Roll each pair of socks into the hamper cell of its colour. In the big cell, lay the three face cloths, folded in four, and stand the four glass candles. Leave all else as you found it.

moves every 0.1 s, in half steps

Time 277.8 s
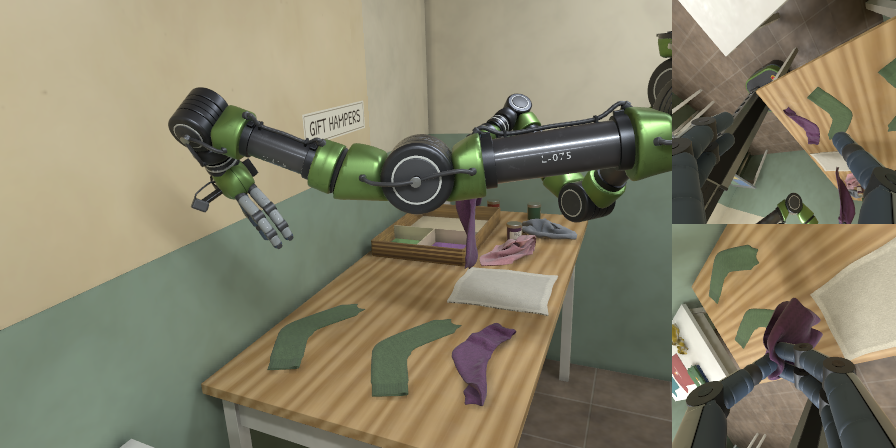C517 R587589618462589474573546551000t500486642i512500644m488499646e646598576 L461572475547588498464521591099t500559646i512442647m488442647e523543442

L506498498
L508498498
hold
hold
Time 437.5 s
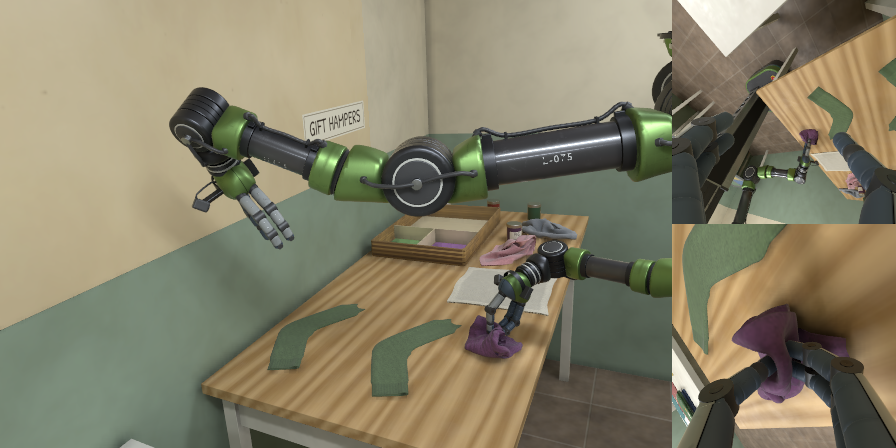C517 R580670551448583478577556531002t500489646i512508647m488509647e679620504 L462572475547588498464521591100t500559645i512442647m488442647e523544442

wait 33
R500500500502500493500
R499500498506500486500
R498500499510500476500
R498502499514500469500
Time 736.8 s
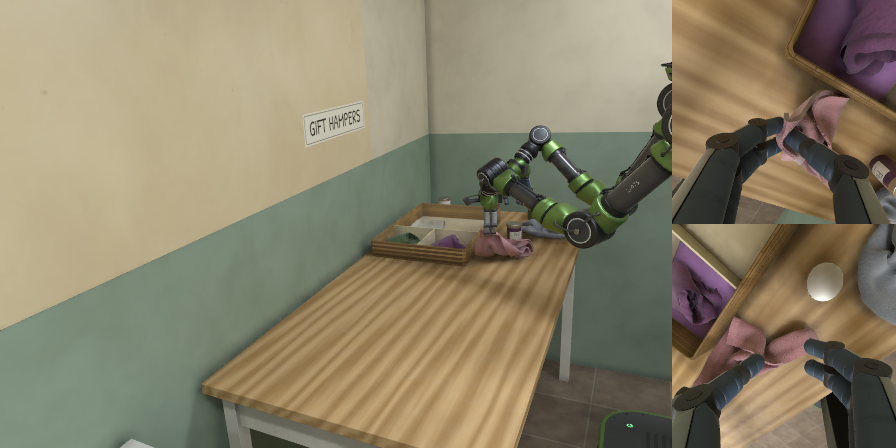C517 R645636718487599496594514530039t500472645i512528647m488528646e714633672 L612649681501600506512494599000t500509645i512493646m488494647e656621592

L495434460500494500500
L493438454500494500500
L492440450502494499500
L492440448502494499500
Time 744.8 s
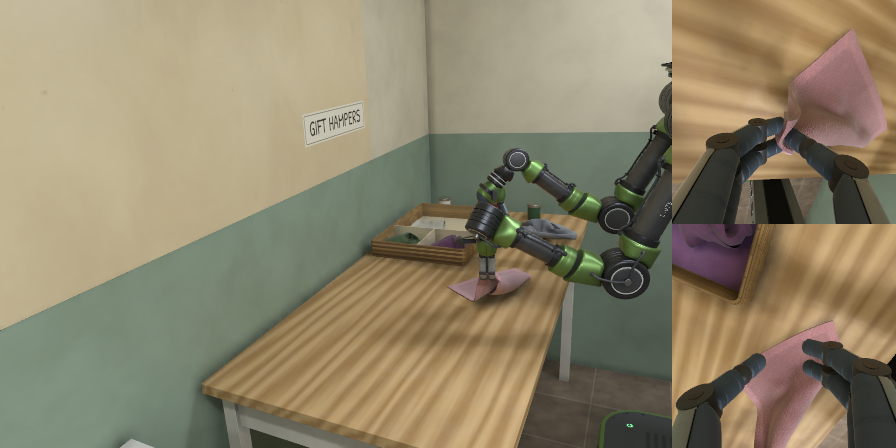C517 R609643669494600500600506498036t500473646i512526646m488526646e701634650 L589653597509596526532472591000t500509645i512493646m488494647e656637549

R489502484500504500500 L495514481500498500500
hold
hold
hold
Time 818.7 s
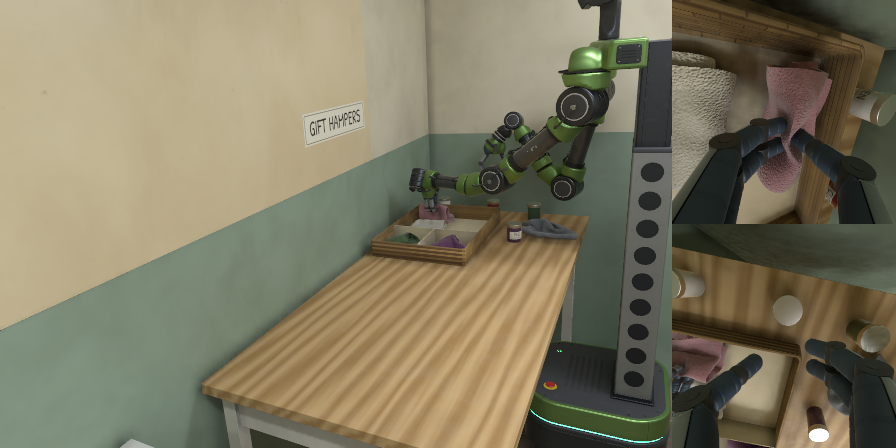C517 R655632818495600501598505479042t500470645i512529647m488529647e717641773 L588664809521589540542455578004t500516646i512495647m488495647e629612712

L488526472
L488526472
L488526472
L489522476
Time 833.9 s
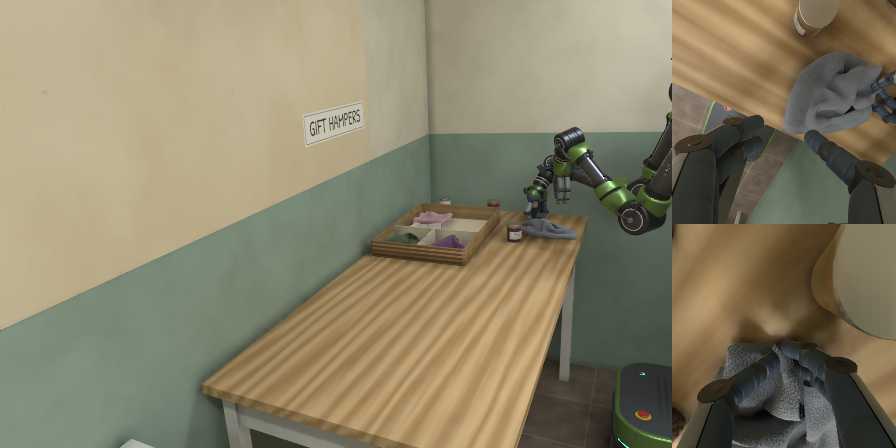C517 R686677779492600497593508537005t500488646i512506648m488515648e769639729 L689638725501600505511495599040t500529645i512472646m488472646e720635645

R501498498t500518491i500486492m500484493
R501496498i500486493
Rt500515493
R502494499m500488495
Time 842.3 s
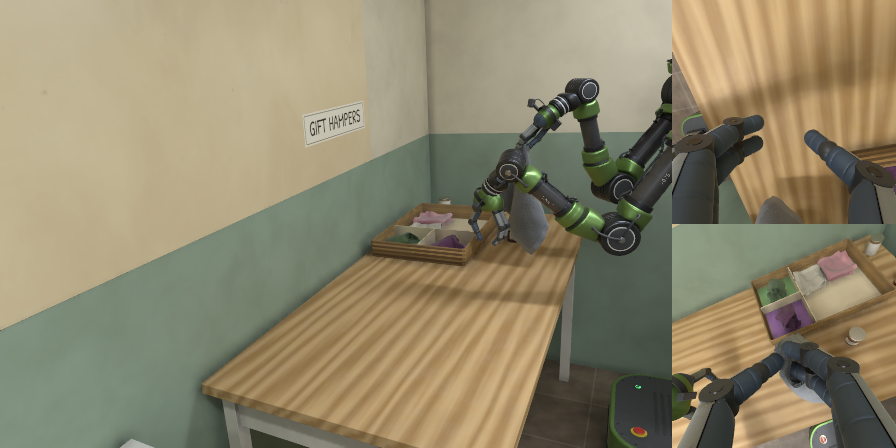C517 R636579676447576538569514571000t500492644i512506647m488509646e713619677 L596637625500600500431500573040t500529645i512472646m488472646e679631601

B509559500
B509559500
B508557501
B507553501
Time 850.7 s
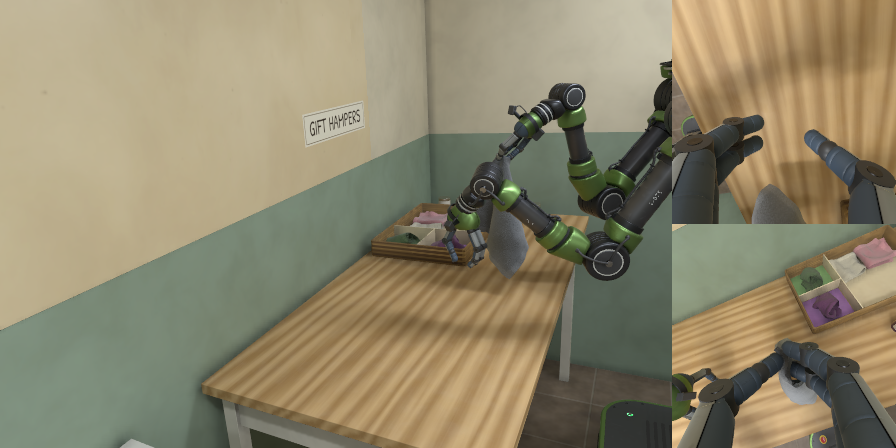C517 R611579642447576537569514571000t500492644i512506647m488509646e686619640 L571637591500600500431500572040t500529645i512472646m488472646e652631564

hold
hold
hold
hold
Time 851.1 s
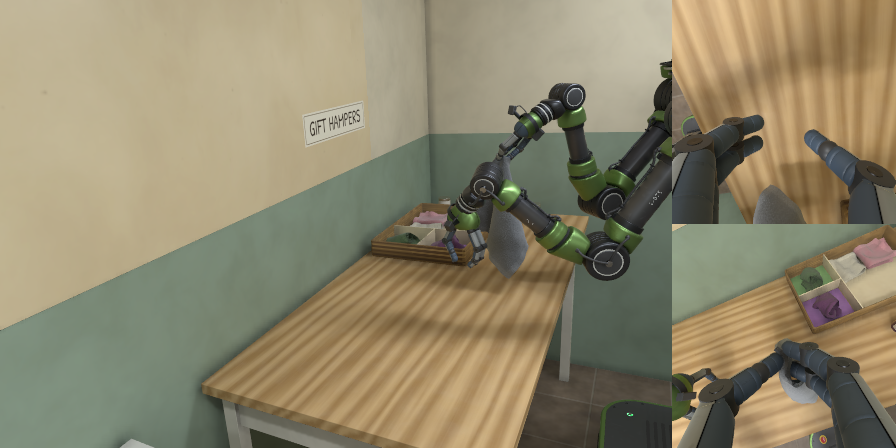C517 R611579642447576537569514571000t500492644i512506647m488509646e686619640 L571637591500600500431500572040t500529645i512472646m488472646e652631564

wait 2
R509506504498498499500 L506498507t500499500i500501500m500501500
R514516506497496497500 L510498514500502500500t500495499i500504499m500504499
R521532509494494493500 L517498522t500498500i500502500m500501500
R526542511491492490500 L521498531500504500500t500494498i500505499m500504499
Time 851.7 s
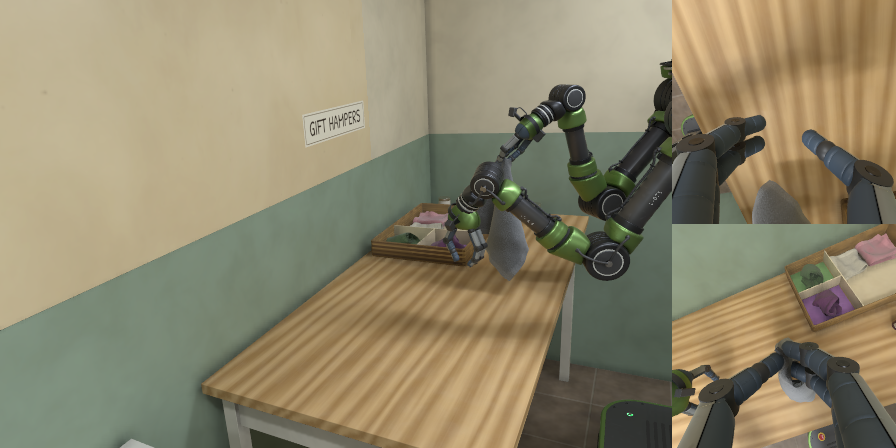C517 R613581642447577535568514572000t500492644i512506647m488509646e687620641 L572637592500600500431500573035t500526645i512474646m488474646e652631565

R531550514489492489500 L524498535501504502500t500501501i500500501m500500501
R533552516488490487500 L525500539501504502500
R533554516489490489500 L523500537501504502500
R534552517489492489500 L523500539500504500500t500501500i500499500
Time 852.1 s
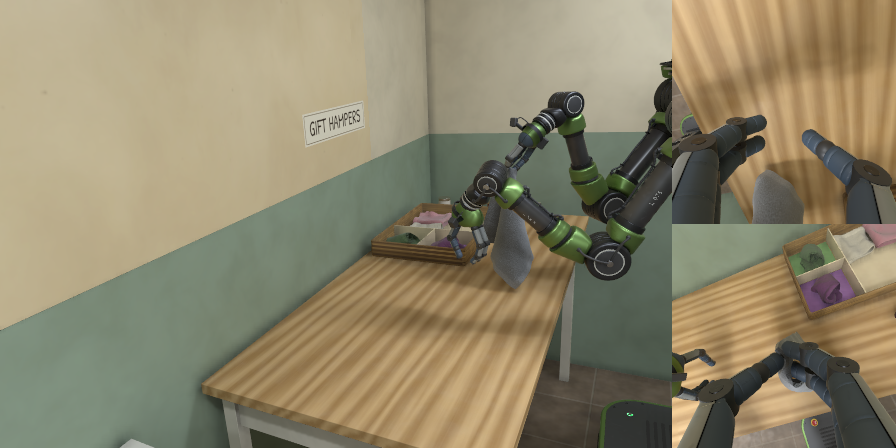C517 R617590644451582528565514574000t500492644i512506647m488509646e692624646 L575637598500600500433500574036t500527646i512474647m488474647e655632567

R536552519489492491500 L523500539500504500500
R537550521489494491500 L523500539500504500500
R538550523488494493500 L523500539500506500500
R538548523488494493500 L523500539
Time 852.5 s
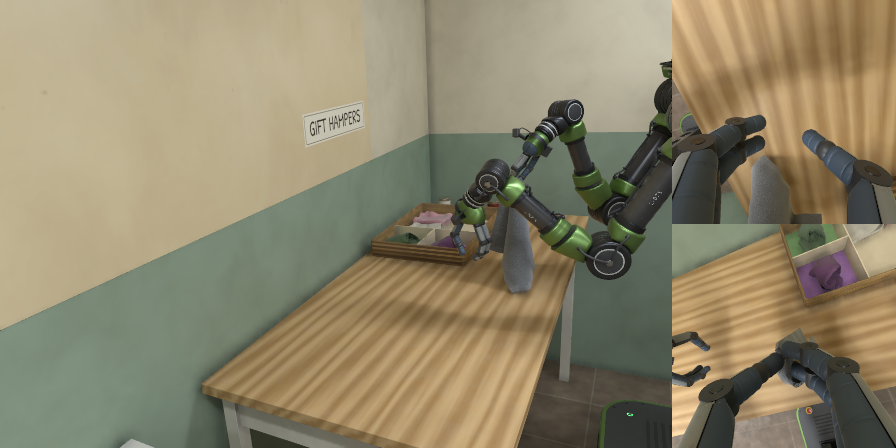C517 R623598647454586521563515576000t500492644i512506647m488509646e699629650 L579637604500600500435500576036t500527645i512474647m488474647e656633569

R539548522490494493500 L523500539501504502500
R539548522490496493500 L523502537502504501500
R539548522490496494500 L523502537
R538548525490496494500 L523500537502504499500
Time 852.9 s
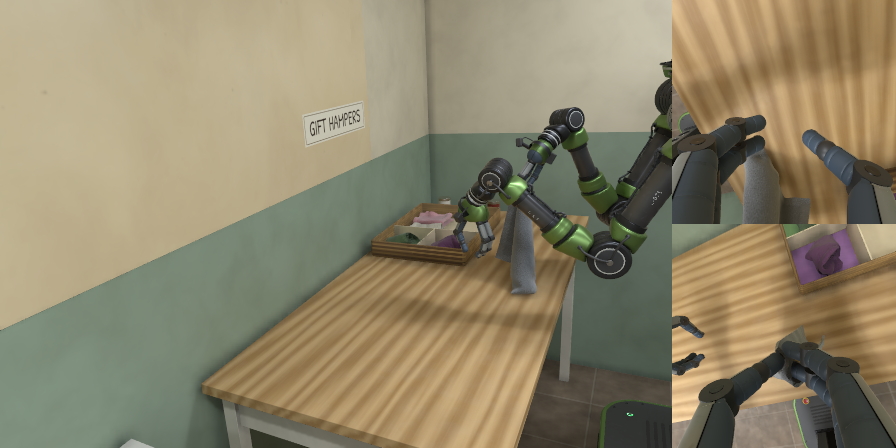C517 R629606650457589514562518577000t500492644i512506647m488509646e708634654 L582638610499600501437499577036t500527645i512474647m488474647e658634570

R538548525490494494500 L523500539500504500500
R538548525490494494500 L523500539500504500500
R538546525490494494500 L523502539501504502500
R539546527490496493500 L523502537501504502500
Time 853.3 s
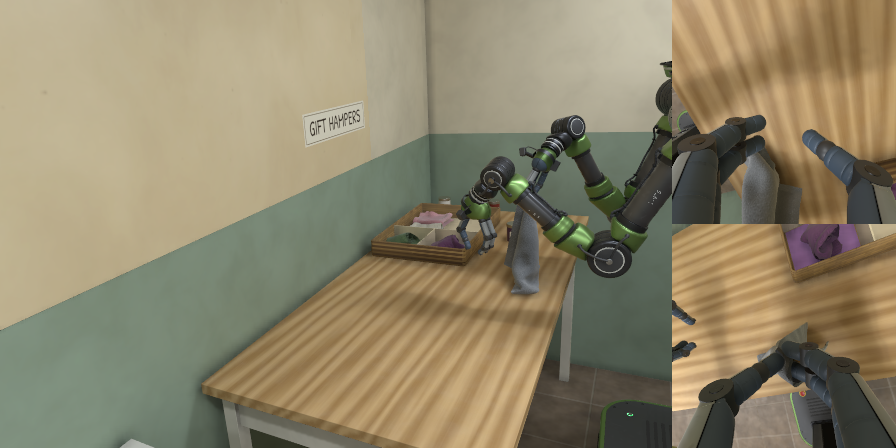C517 R634614654459591508560520578000t500492644i512506647m488509646e717638657 L585638616499600501438499579036t500527645i512474647m488474647e660634573

R539546528490496494500 L523502537501504502500
R540544530492498494500 L523502537500504500500
R538542531493498496500 L525504537502504499500
R538542533493498496500 L525504537502504499500
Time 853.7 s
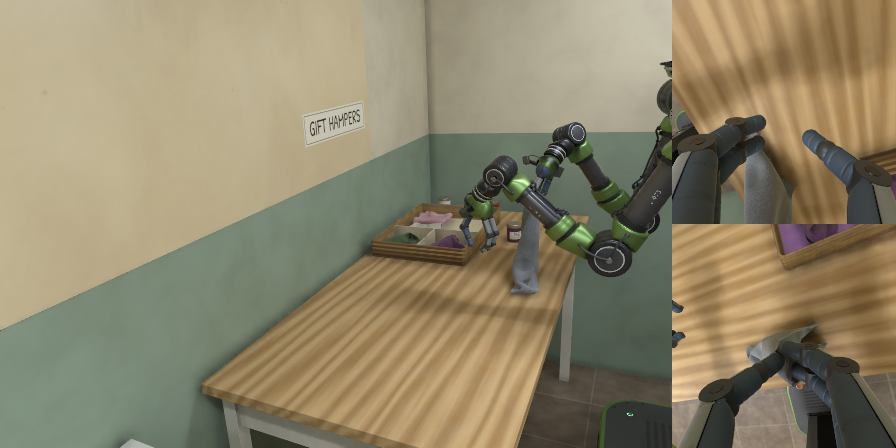C517 R640622659462592503559522577000t500492644i512506647m488509646e726640658 L589639622499600501440498580036t500527645i512474647m488474647e662634574

R538542533493498496500 L525504537
R539540535493498496500 L523502537501504502500
R539540535495498495500 L523504537501504502500
R539540535495498495500 L523504537502504501500
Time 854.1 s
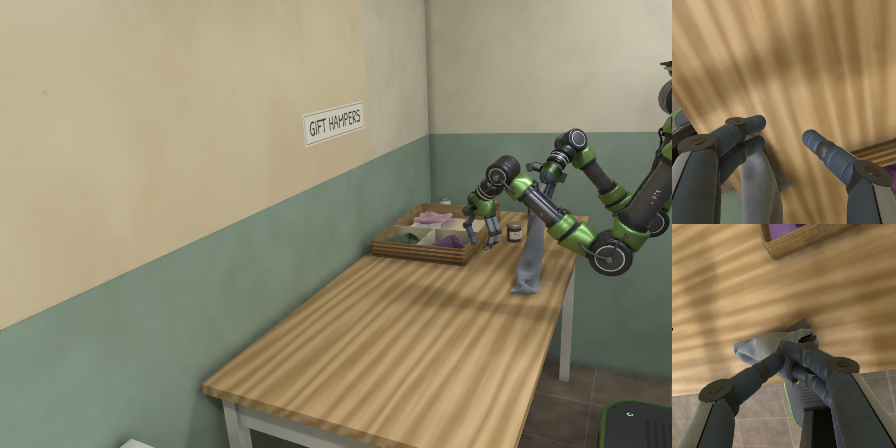C517 R646628664464593499559524577000t500492644i512506647m488509646e734642658 L592639628498600502442498581036t500527645i512474647m488474647e663634576

R539540535495498495500 L524504535502504499500
R537538535493498496500 L524504535502504499500
R537538537 L524504535501504502500
R537538537495500497500 L523506537501504502500
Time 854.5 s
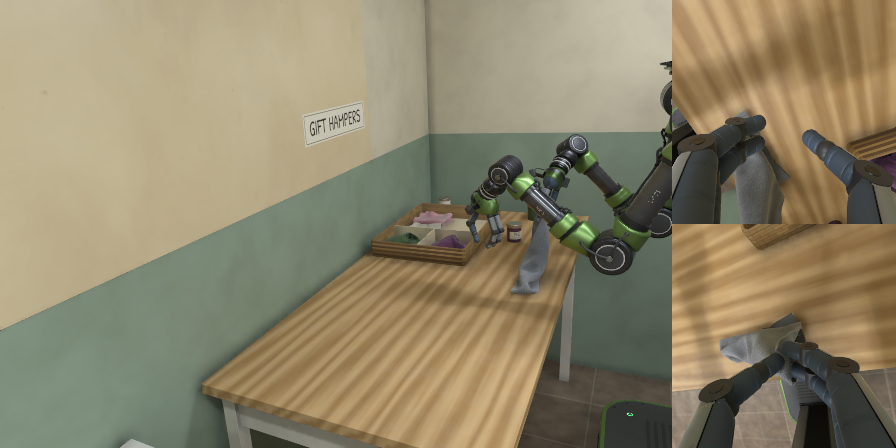C517 R652635670466594495559525577000t500492644i512506647m488509646e740643657 L596640634498600502443497582036t500527645i512474647m488474647e665635578

R538538539495500497500 L523506537501504502500
R536538540495502497500 L525504537502504499500
R534538540 L524504535502504499500
R532538541498502499500 L524504535502504501500
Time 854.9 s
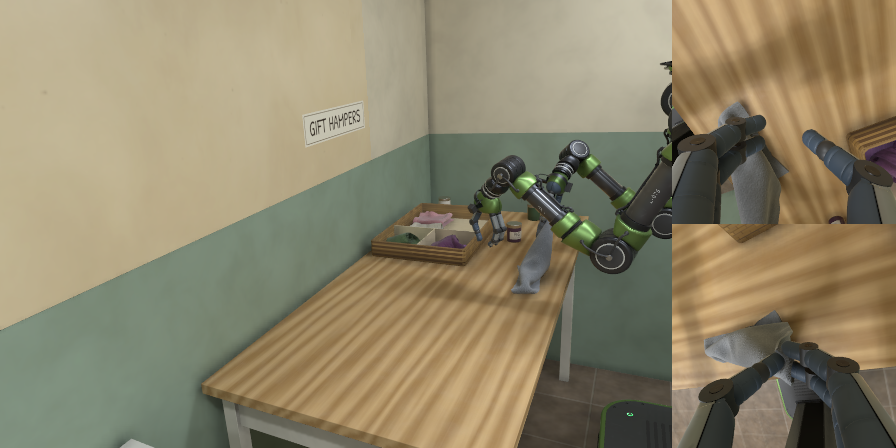C517 R658641676467594493559527576000t500492644i512506647m488509646e745643655 L600641640498600503445497584036t500527645i512474647m488474647e667635579

R532536541499502498500 L522504535
R534536540498502499500 L522504535502504501500
R535536542497504497500 L525506537
R535536542 L524506535502504499500
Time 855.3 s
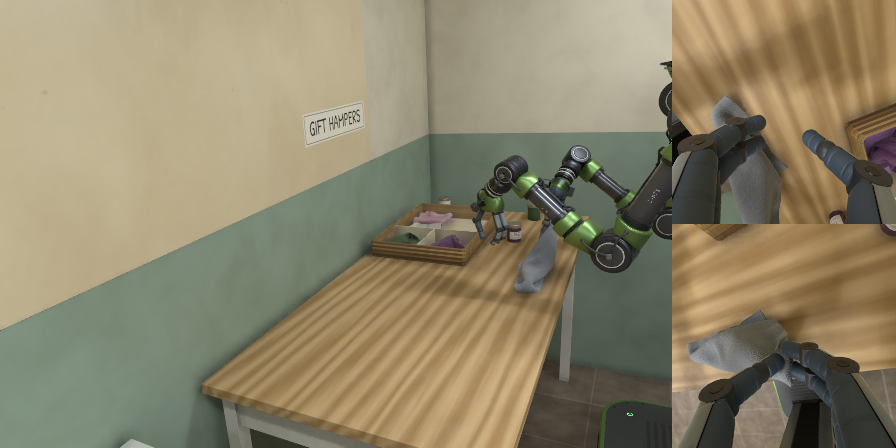C517 R663647683468594492561527575000t500492644i512506647m488509646e749643653 L603642646498600504447495585036t500527645i512474647m488474647e668635581

R533536543 L525506537500504500500
R532536541499502498500 L522504533501504502500
R529530536499502498500 L521502529
R522524527498502499500 L517502522
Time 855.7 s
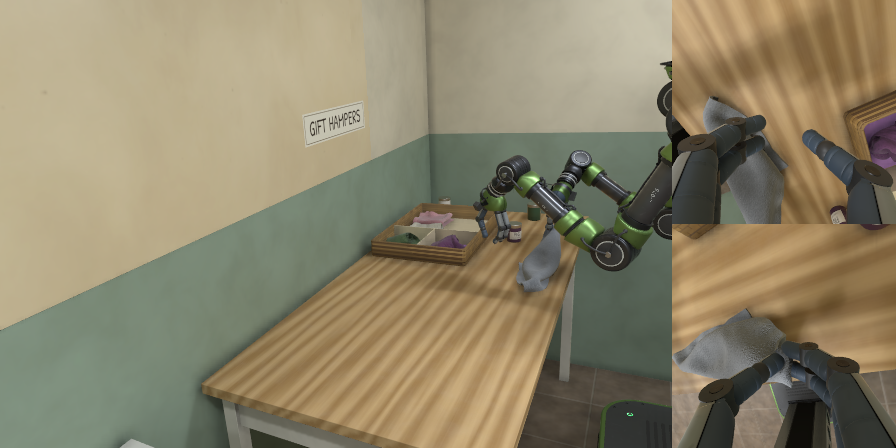C517 R668653690469595491562527574000t500492644i512506647m488509646e750643651 L607643651497600504449495586036t500527645i512474647m488474647e669635583

R515514517 L510500514502502499500
L506500507
hold
hold
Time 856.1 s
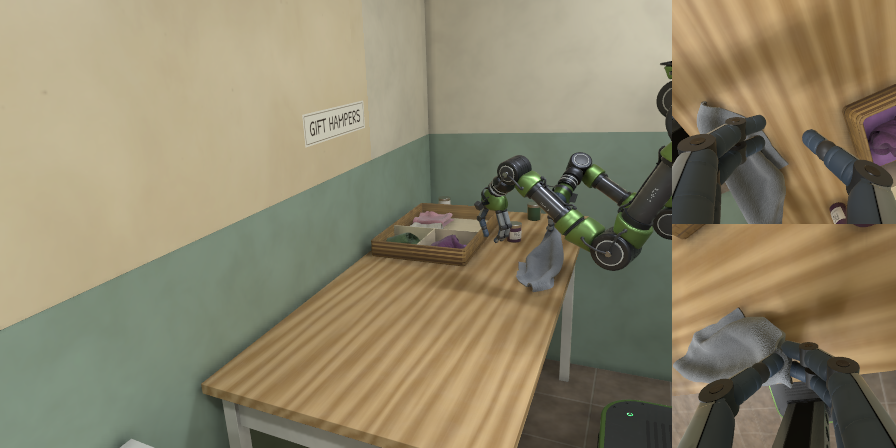C517 R670655692469595490562528573000t500492644i512506647m488509646e750643651 L608644653497600505449495586036t500527645i512474647m488474647e670635583

hold
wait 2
R499498496 L501500496
hold
hold
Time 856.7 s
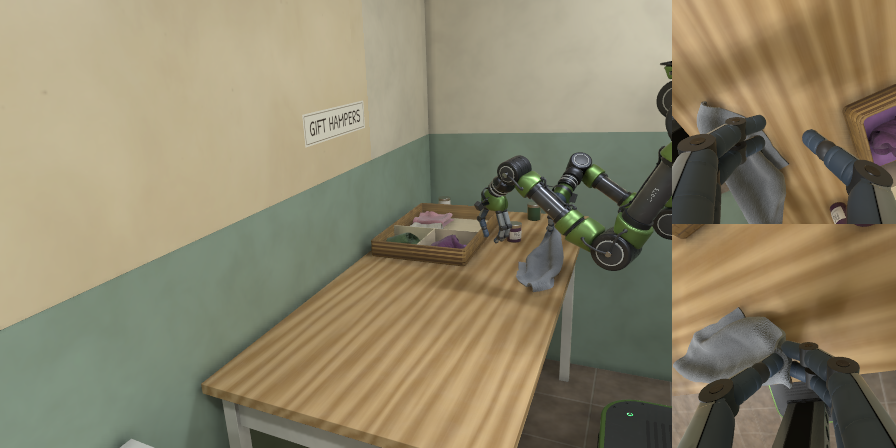C517 R670655692469595490562528573000t500492644i512506647m488509646e750643651 L608644653498600505449495586036t500527645i512474647m488474647e670635583

hold
hold
R503496497 L507500502500506500500
R507492494 L515504508498512501500
R512488490 L527508515498520501500
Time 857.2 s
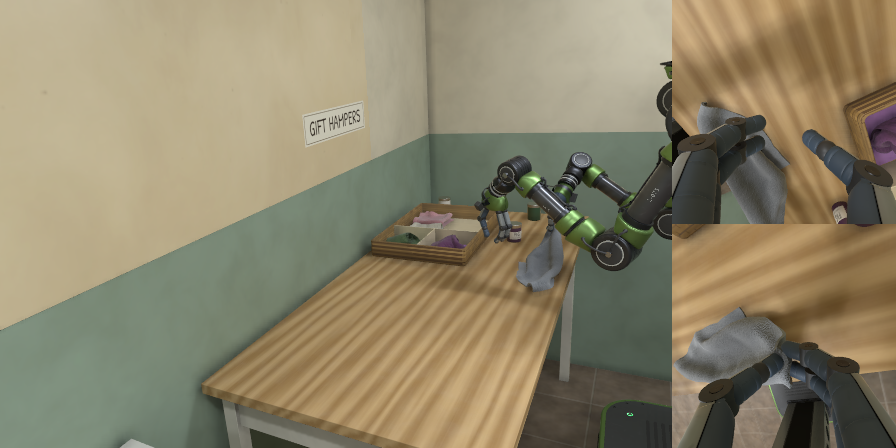C517 R670654691469595490562528573000t500492644i512506647m488509646e750643651 L609644654498600505452495587036t500527645i512474647m488474647e670635583

R515482487502502499500 L537510521498526501500
R517480485 L542512524498532499500
R517478485 L545514527498534499500
R517478485502502501500 L545516527498534499500
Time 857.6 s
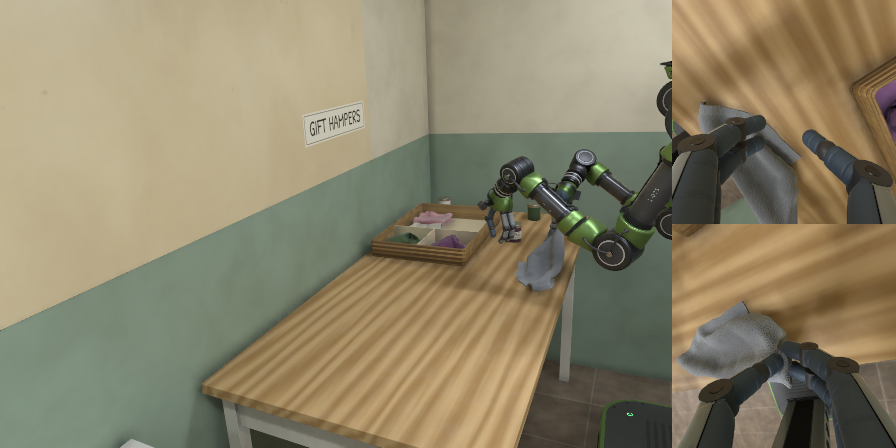C517 R672652689469595491563527573000t500492644i512506647m488509646e751643650 L615646657498600503466496594036t500527645i512474647m488474647e671635584

R517478485 L545516527498534499500
R518478484502502499500 L544516525498534499500
R520480484502502499500 L544518525496536499500
R520480484502502499500 L544518525496536499500
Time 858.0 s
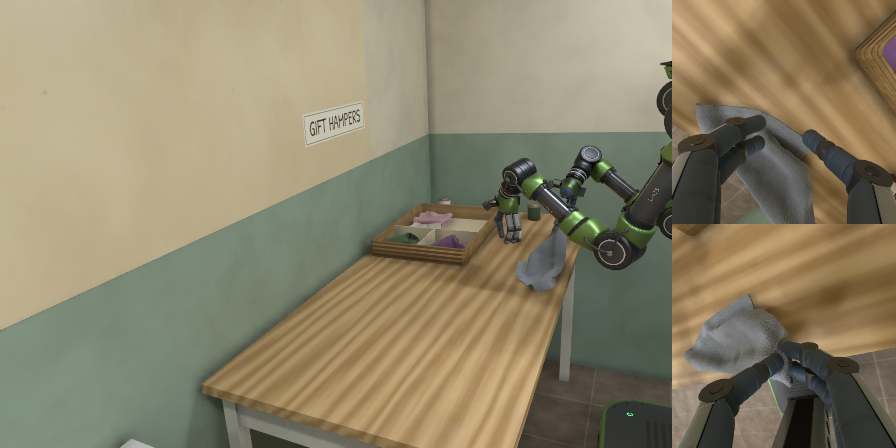C517 R675648687469595493564526572000t500492644i512506647m488509646e753643648 L622649661499600502484498599036t500527645i512474647m488474647e673635585

R520482484 L544520525496534499500
R522482483502502499500 L544520525496534499500
R522484483502502499500 L544522523496534499500
R525486485502502501500 L544522523496534499500
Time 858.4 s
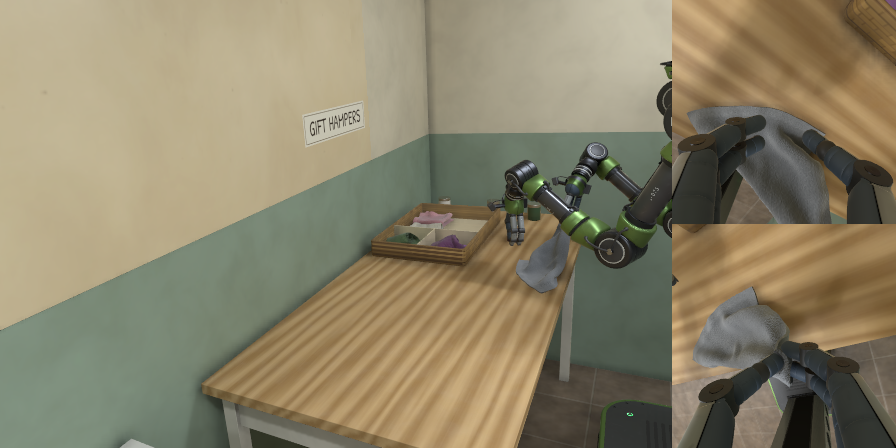C517 R678646685469595494565525572000t500492644i512506647m488509646e755643645 L629652666500600499503501600036t500527645i512474647m488474647e674635586

R523486485502502501500 L541520522496534501500
R521488486 L537518521498530501500
R516490489502502499500 L529514515498524501500
R510492493 L519508509
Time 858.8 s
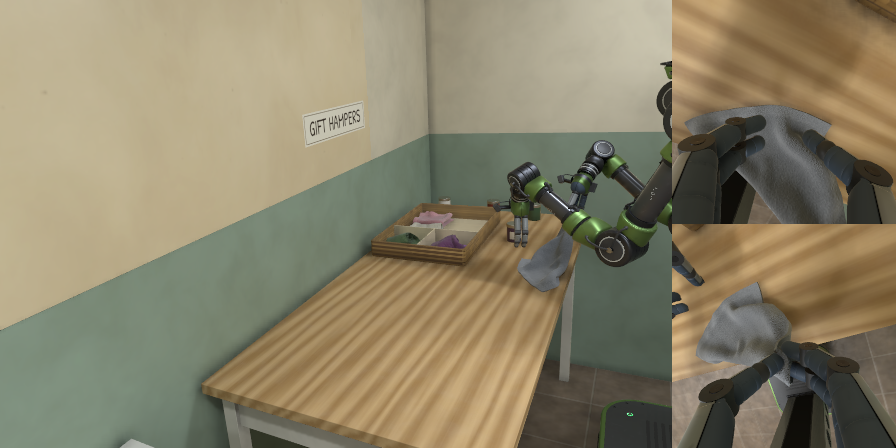C517 R681644683468595496565525572000t500492644i512506647m488509646e757642643 L634656669499600497520503598036t500527645i512474647m488474647e675635588

hold
L504500501
hold
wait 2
L505504505500504500500
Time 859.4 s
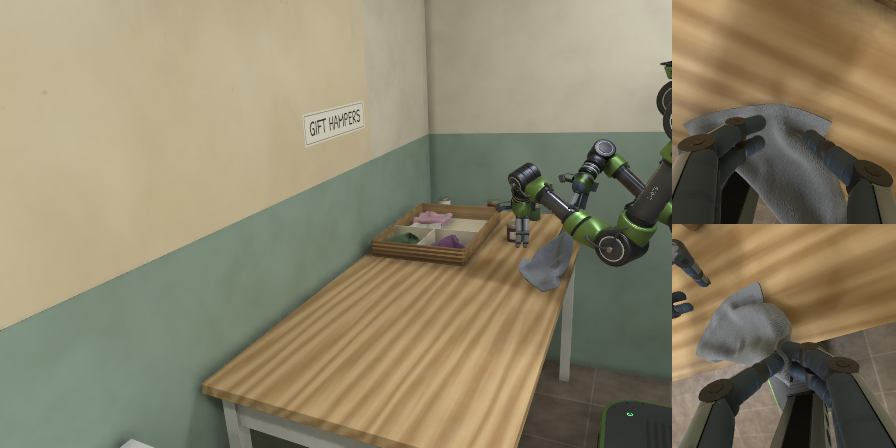C517 R682644683469595496566524571000t500492644i512506647m488509646e757642642 L636656670499600497523503597036t500527645i512474647m488474647e676635588

L510510512500508500500
L519518524500516500500
L526524532500520500500
L529528538500524500500
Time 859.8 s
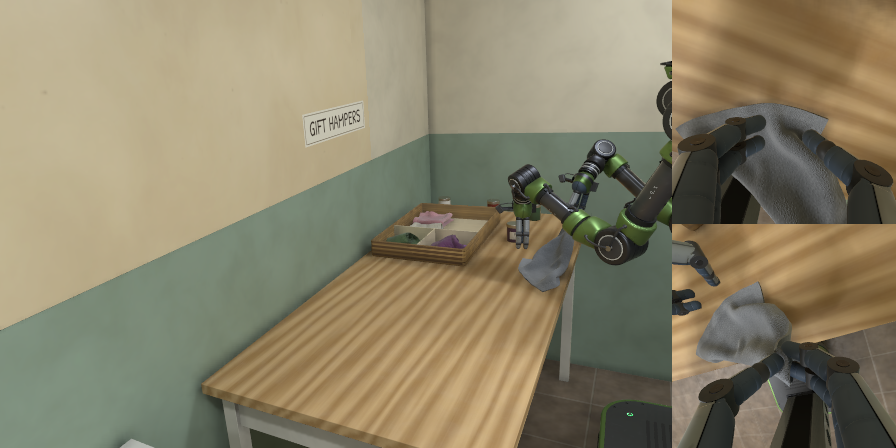C517 R682644683469595496566524571000t500492644i512506647m488509646e757642642 L638659673499600497530504595036t500527645i512474647m488474647e676634590

L532532539500524500500
L532534539500526500500
L531534537500528500500
L528540532502524499500
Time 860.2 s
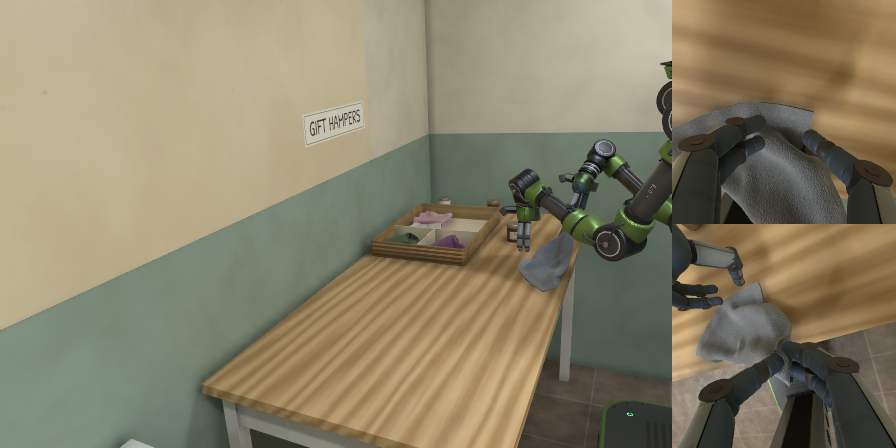C517 R682644683469595496566524571000t500492644i512506647m488509646e757642642 L643664679498600496543504590036t500527645i512474647m488474647e676633593

L524546525502518499500
L517552516502514499500
L513554509500510500500
L509548504
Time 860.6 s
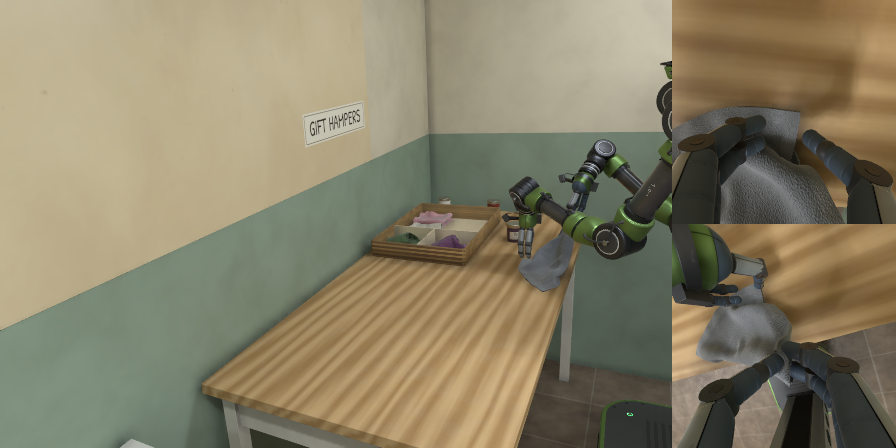C517 R682644683469595496566524571000t500492644i512506647m488509646e757642642 L646672683498600497551504586036t500527645i512474647m488474647e677632594

L506538500
L503524497
hold
hold
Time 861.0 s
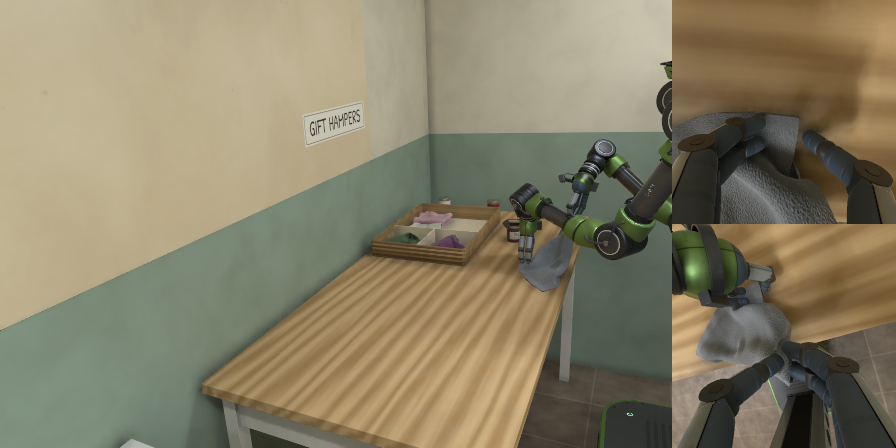C517 R682644683469595496566524571000t500492644i512506647m488509646e757642642 L646677683498600497552504585036t500527645i512474647m488474647e678633594

hold
L501504496498500501500t500496500i500504500m500505500
L500504494497500503500t500495500i500505500
L498504492495500504500t500495500i500505500m500505500
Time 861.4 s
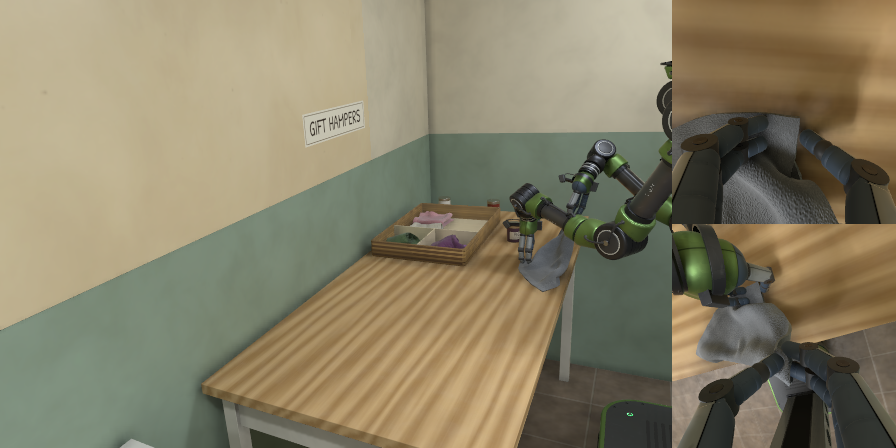C517 R682644683469595496566524571000t500492644i512506647m488509646e757642642 L646677683497600496552505585030t500524645i512477647m488477647e678633594

L498504492t500495500i500505500m500505500
L497504490494500502500t500495500i500505500m500505500
L497504488t500495500i500505500m500505500
L497504488495500504500t500495500i500505500m500505500
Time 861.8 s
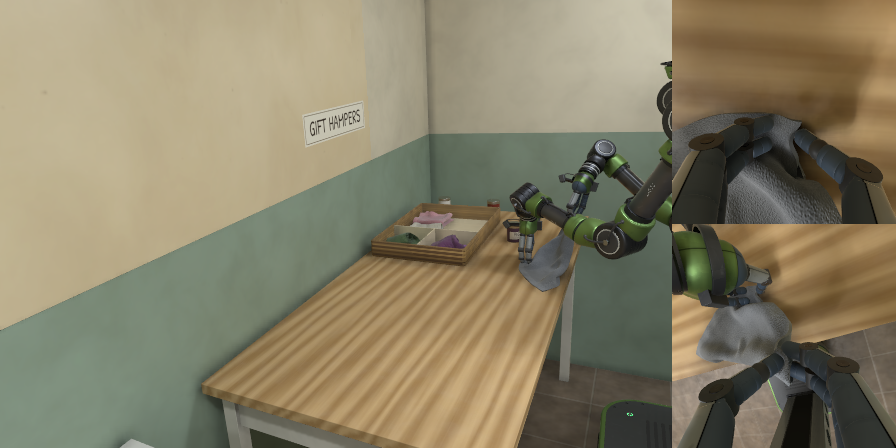C517 R682644683469595496566524571000t500492644i512506647m488509646e757642642 L646677682496600493552508585020t500519645i512482647m488482647e677632595

L497504488495500504500t500496500i500505500m500505500
L497504488493500504500t500496500i500505500m500505500
L497504488493500504500t500496500i500505500m500505500
L497504490491500505500t500496500i500505500m500505500
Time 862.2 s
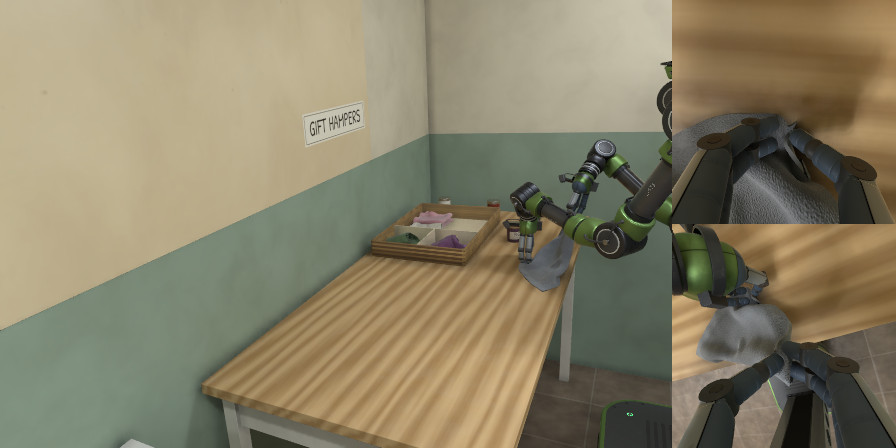C517 R682644683469595496566524571000t500492644i512506647m488509646e757642642 L645677681494599490552512585010t500514645i512488647m488488646e678632595

L497504490489500505500t500496500i500505500m500505500
L498504492491500505500t500496500i500505500m500505500
Lt500496500i500505500m500505500
Lt500496501i500506500m500505500
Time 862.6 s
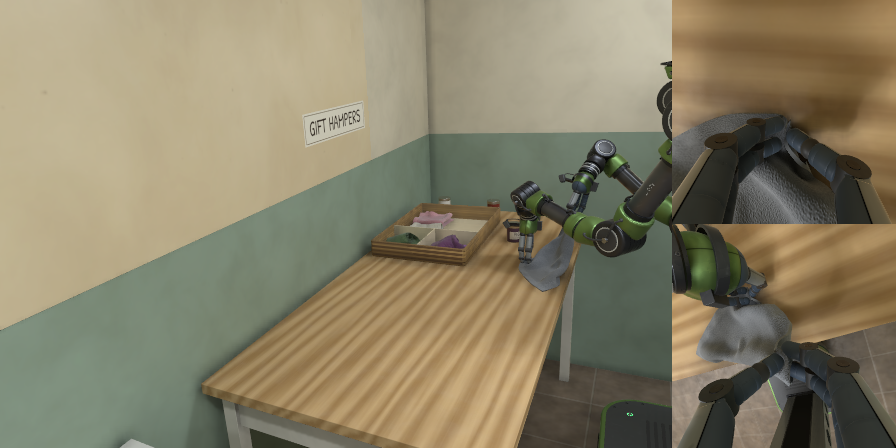C517 R682644683469595496566524571000t500492644i512506647m488509646e757642642 L645677680491599486552516584002t500511645i512492647m488491647e678632596

Lt500496500i500506499m500506499
Lt500494500i500507499m500507499
Lt500499499i500507499m500505499
Lt500492497i500507497m500507497
Lt500485493i500512494m500512494
Lt500481491i500515492m500516493
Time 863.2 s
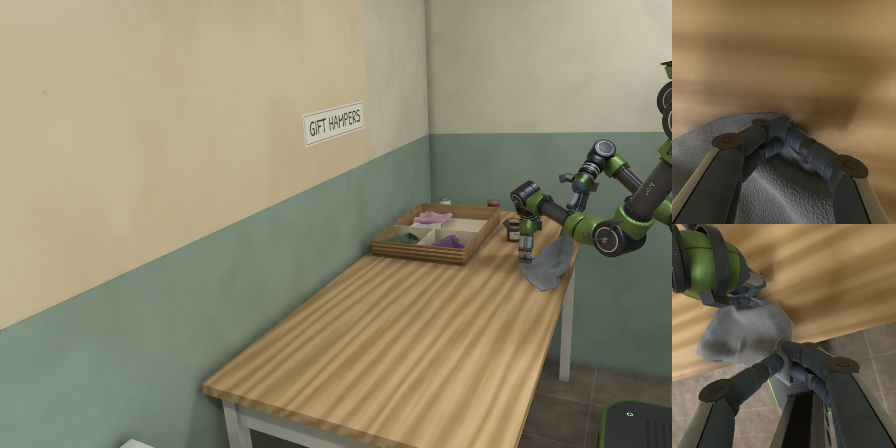C517 R682644683469595496566524571000t500492644i512506647m488509646e757642642 L644677680491599486552516584000t500509646i512496647m488493647e677631596

Lm500515493
hold
L501504496
Li500513493
L501502496t500491495i500504496m500506496
L501500496t500508499i500487500m500490499
L501498496t500520500i500478500m500479500
L501496496t500523500i500478500m500478500
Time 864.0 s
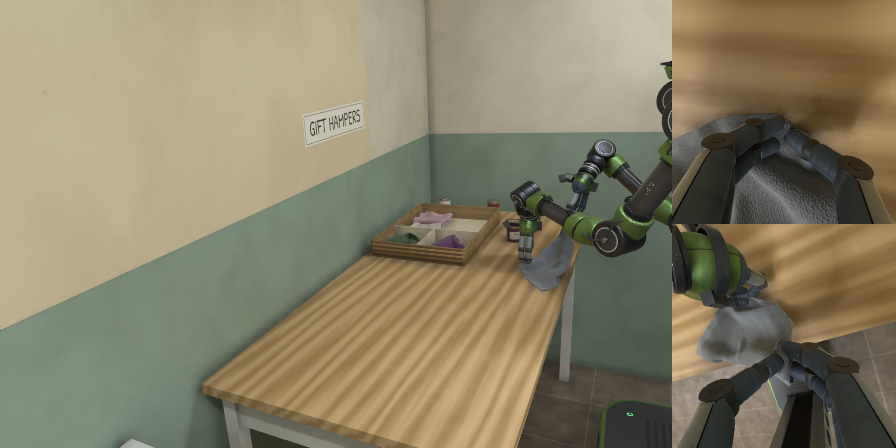C517 R682644683469595496566524571000t500492644i512506647m488509646e757642642 L644677680491599486552517584012t500515644i512487646m488486646e678632596

L501494498t500520501i500480500m500480500
Lt500515500i500491500m500492500
L502498501502500499500t500511500m500498500
L502498501505500496500
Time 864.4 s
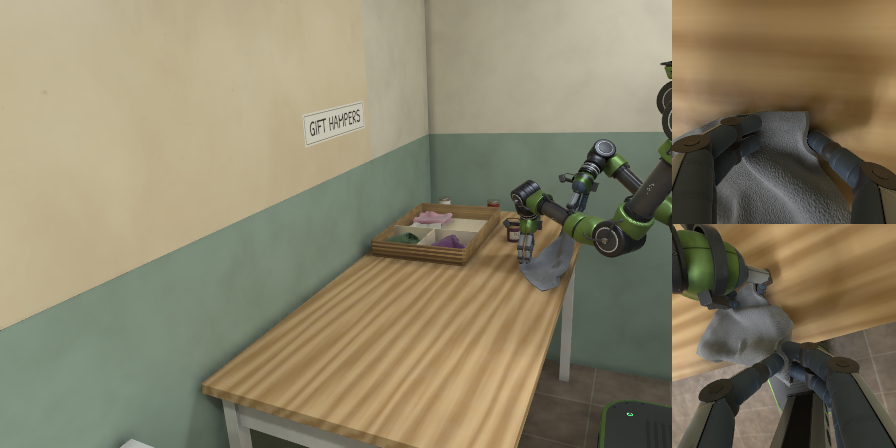C517 R682644683469595496566524571000t500492644i512506647m488509646e757642642 L645676680491599486552516584047t500534644i512470646m488469647e678632596

L505496503509500495500t500498501i500502500m500502500
L504494501509500495500t500489499i500506499m500506499
L504492501511500495500t500482497i500511498m500510498
L506490500510500493500t500483496i500511497m500511497
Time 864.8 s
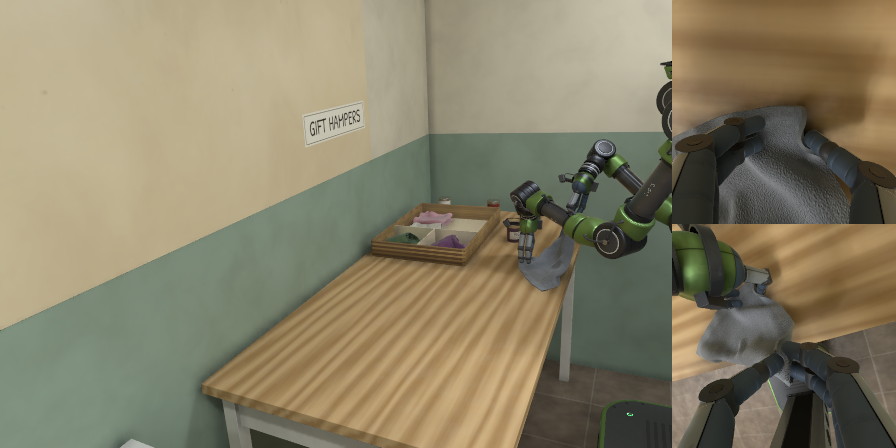C517 R682644683469595496566524571000t500492644i512506647m488509646e757642642 L645676681494599491552511585034t500526644i512475646m488475646e678632595

L506492500510500493500t500504502i500495501m500496501
L506492500510500493500t500510503
L506494500
hold
